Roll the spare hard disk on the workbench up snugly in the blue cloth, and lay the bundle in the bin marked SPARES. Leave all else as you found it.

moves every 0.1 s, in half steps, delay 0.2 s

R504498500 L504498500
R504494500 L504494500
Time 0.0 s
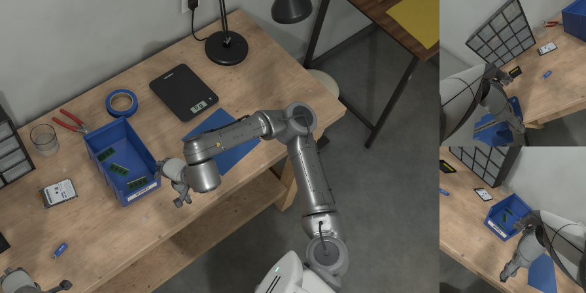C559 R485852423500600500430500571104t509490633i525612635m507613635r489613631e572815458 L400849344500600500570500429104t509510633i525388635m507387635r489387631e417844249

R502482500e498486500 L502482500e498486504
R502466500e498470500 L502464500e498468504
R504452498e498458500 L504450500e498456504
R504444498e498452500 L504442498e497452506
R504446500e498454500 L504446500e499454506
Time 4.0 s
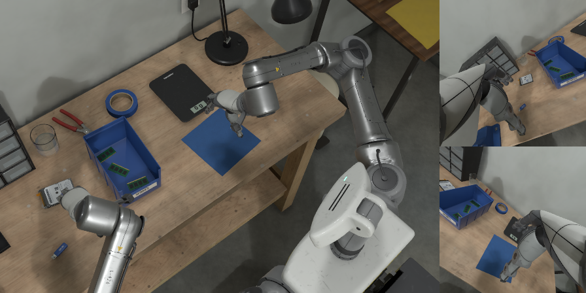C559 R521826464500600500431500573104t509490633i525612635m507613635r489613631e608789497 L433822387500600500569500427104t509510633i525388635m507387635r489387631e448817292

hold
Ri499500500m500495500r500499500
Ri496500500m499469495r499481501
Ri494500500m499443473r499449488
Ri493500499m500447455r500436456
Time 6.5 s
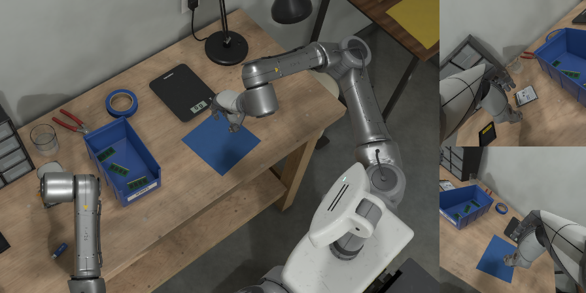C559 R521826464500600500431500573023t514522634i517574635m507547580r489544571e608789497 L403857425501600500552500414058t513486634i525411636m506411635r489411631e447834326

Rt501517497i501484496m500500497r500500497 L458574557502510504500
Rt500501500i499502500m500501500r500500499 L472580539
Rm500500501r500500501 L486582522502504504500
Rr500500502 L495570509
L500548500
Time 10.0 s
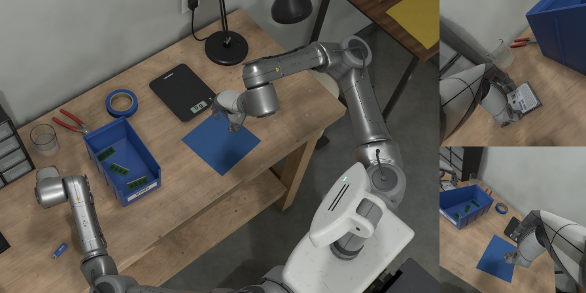C559 R521826464500600500431500573022t514524634i516578635m507547580r489544571e608789497 L393891438499600502545502411052t513485634i525418636m506415636r489420631e454845342

Lt502473495i499515497m500508498
Lt502472495m500509498
Lt502473495
Lt502473495
Lt502473495
Lt502473495
Lt502473495
Lt502473495
Lt502473494
Lt502473494
Lt502473495
L502494498t502473495
L502484498t502473495
L502466498500500500500t502473494
L504450498t502473494
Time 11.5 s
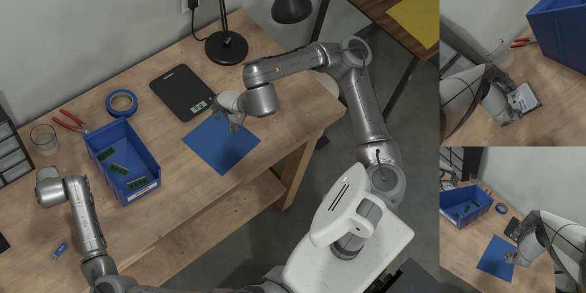C559 R521826464500600500431500573022t514524634i516578635m507547580r489544571e608789497 L393891438499600501545502411051t513484634i525418636m507415636r489423631e454844341

L504450498t502473494
L504462500t502473494
L502478500t502473494
L502490500t502473494
Lt502473494
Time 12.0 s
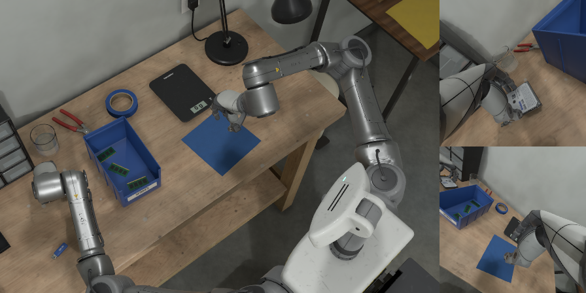C559 R521826464500600500431500573022t514524634i516578635m507547580r489544571e608789497 L393881438499600502545502411051t513483634i525418636m507415636r489423631e452841341

Lt502473494
Lt502473494
R504500498 Lt502473494
R505504491496500500500 Lt502473494
R508510483488500499500 Lt502473494
R511516475482498498500e508512503 Lt502473494
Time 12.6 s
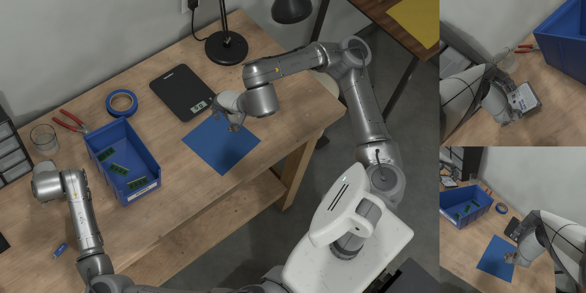C559 R521826464500600499431501573022t514524634i516578635m507547580r489544571e608789497 L393881438499600501545502411051t513483634i525418636m507415636r489423631e452841341

R517522466474498497500e512514503 Lt502473494
R519526454467498495500e513524505 Lt502473494
R524528443459500494500e517532506 Lt502473494
R527524435451502493500e517534504 Lt502473494
R531520428443504492500e525538505 Lt502473494
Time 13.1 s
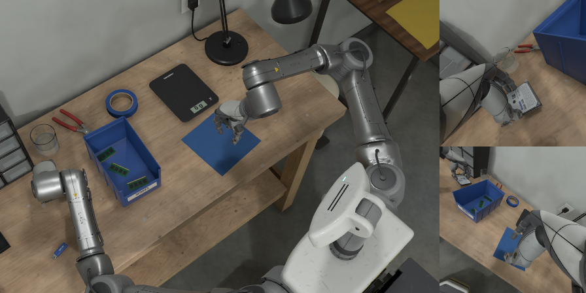C559 R525832453504597475431521569022t514524634i516578635m507547580r489544571e611793498 L393881438499600501545502411051t513483634i525418636m507415636r489423631e452841341

R532512420437508492500e529540505 Lt502473494
R534500416431510491500e529548505 Lt502473494
R532484416422514488500e532552503 Lt502473494
R528466421416520485500e534550500 Lt502473494
R521450431411526479500e538554500 Lt502473494
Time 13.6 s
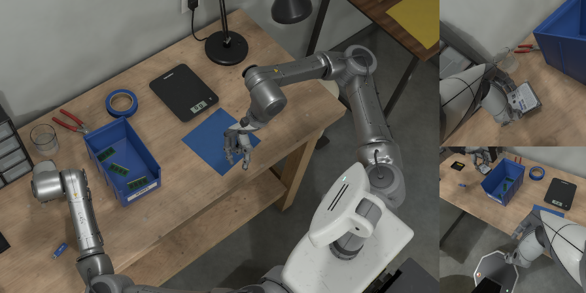C559 R533833431508568427439561550022t514524634i516578635m507547580r489544571e618803499 L393881438499600502545502411051t513483634i525418636m507415636r489423631e452841341

R513436446405530476500e542554498 Lt502473494
R503424470401534472500e548556495 Lt502473494
R492416497398540468500e547558491 Lt502473494
R479416528396544463500e551560489 Lt502473494
R464424560391548459500e553558487 Lt502473494
